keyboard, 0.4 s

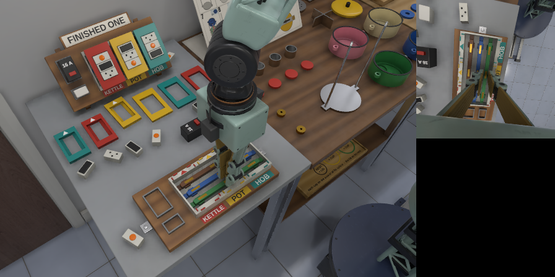R 56 686 426, 3 100 -5, 60 -6 -80, 16. Base. Camera 747, 1 79 61, 100 -1 0

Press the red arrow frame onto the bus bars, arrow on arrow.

> a53 r22 w26 q14
